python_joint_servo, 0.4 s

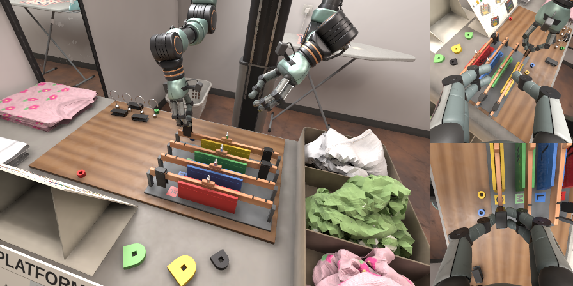R joints 23 -4 70 11 -91 2, 550 -147 965, 3 25 -97, 100 0 3, 13, tips 0 -15 145, 12 15 147, -12 14 146. L joints 15 -5 96 33 -86 36, 573 67 1106, 35 -61 -71, -87 -50 0, 36, tips 0 27 145, 12 -26 146, -12 -26 146. Torso joints 937. Base. Camera 1124 99 1397, -74 -19 -64, -30 95 6
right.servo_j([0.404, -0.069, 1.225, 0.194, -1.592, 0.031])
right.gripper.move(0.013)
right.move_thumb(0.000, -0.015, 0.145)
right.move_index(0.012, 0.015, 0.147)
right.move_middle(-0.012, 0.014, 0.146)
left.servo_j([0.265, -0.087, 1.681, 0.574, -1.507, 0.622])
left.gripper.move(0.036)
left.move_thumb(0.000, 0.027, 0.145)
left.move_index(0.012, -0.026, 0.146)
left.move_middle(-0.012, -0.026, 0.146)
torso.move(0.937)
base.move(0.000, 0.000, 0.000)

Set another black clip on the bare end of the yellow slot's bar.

right.servo_j([0.417, -0.063, 1.090, 0.200, -1.471, 0.006])
right.gripper.move(0.000)
right.move_thumb(0.000, 0.006, 0.133)
right.move_index(0.012, -0.005, 0.138)
right.move_middle(-0.012, -0.003, 0.138)
